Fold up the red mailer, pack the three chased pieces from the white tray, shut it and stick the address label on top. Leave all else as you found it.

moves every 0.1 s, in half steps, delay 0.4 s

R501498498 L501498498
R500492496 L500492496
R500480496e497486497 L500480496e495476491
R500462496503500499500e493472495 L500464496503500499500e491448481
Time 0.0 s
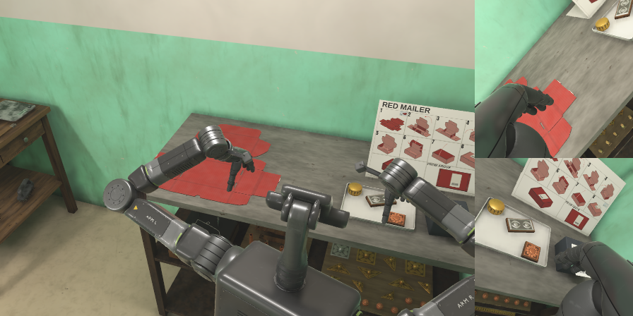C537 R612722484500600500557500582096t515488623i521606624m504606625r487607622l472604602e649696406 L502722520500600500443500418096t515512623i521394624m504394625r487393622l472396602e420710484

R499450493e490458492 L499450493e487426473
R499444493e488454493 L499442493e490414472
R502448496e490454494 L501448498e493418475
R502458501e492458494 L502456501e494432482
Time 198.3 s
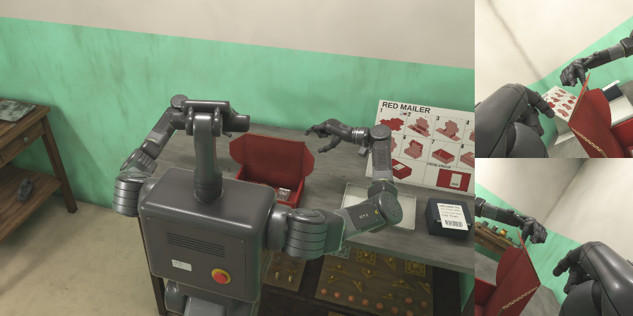C537 R566720566436571530437430534041t515508625i515585626m506544575r490540566l479539560e600717473 L498720588569571486430570510041t515491625i515415625m506456574r490460566l479461560e418721534

R501498503 L501500503
hold
R499500493 L499500493
R496504488503498503500 L496504488502500496500
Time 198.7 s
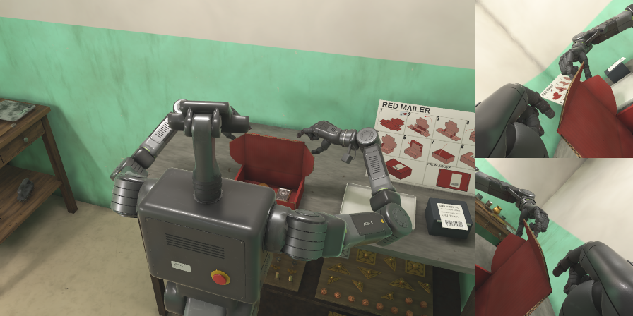C537 R560721565449575542433434535041t515508625i515585626m506544575r490540566l479539560e604720465 L502721584566575504426566512041t515491625i515415625m506456574r490460566l479461560e410726530

R495510487504498506500 L495508485500500494500
R496512490502498505500 L495510487500502494500
R495506491495500511500 L497508490492498494500
R495504491486504518500 L499504491477494493500e492510492
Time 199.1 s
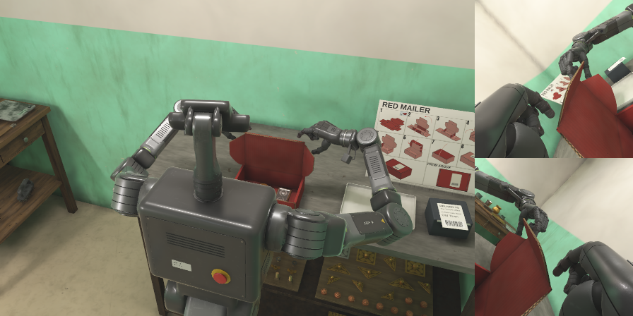C537 R560722565449574543433434534041t515508625i515585626m506544575r490540566l479539560e604720465 L502722584567574503426566512041t515491625i515415625m506456574r490460566l479461560e410726529

R494504493481508525500 L499504491470492490500e491512490
R494504493482510527500 L499504491469492487500
R494502493485508531500 L502502490470492483500
R494504493489508532500 L504504491473492480500t501500500
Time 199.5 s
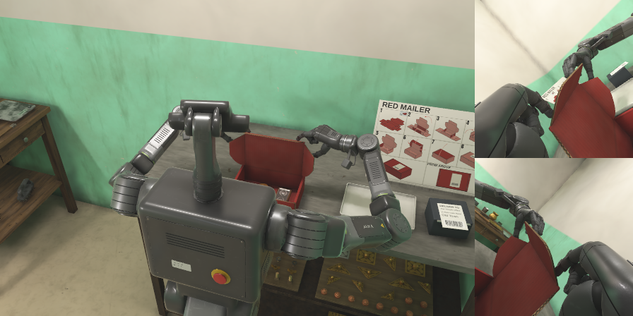C537 R559724563443571542438430535041t515508625i515585625m506544575r490540566l479539560e603723463 L501724582570571501429570508041t515491625i515414625m506456574r490460566l479461560e409730527

R492506494493508532500 L504506491477492477500
R489506495497508533500 L506506492478492474500
R488506497502508533500 L508506492481492473500
R487508499503508534500e469546487 L508508492484492472500
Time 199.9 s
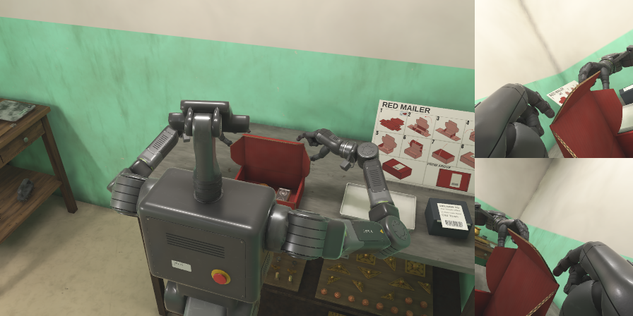C537 R558724562431562537456424548041t514508625i515585625m506544575r490540566l479539560e603727460 L502724580578562490437577487042t514492624i515414625m506456574r490460566l479461560e408733524

R492506499503506523500t502501500e477532493 L505506493489494478500t501498500
R494504500503502510500e488516497
hold
R496498500502500501500t502500500 Lt502498500
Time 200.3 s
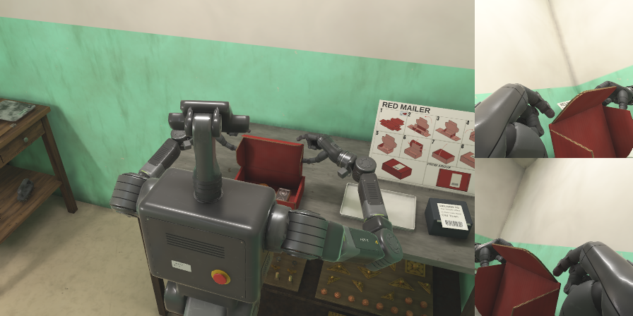C537 R556725561422547540476417551041t514508625i515585625m506544575r490540566l479539560e598736456 L503725579587547486451583473042t514493624i515414625m506456574r490460566l479461560e410741518

Rt502500500
R494498498
R491500485512500498500 L498502484510500496500
R487504469525500493500e473534482 L492506466525500491500
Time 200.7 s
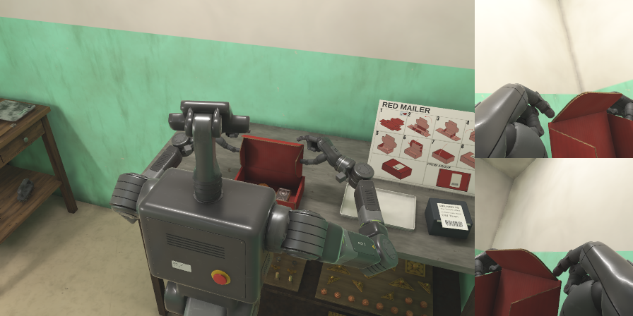C537 R555726562418538543486415550041t514509624i515585625m506544575r490540566l479539560e596740455 L504726578592538487460585467042t515492624i515414625m506456574r490460566l479461560e412746515

R484510459532500490500t502501500 L490510457532500490500
R484514459535498488500 L490512457535502488500
R486518462534492490500t502501500 L491516459533506488500e510522476
R487520464534488492500 L492520462533512488500t502500500
R488524467534486492500t502500500 L491524464532514490500
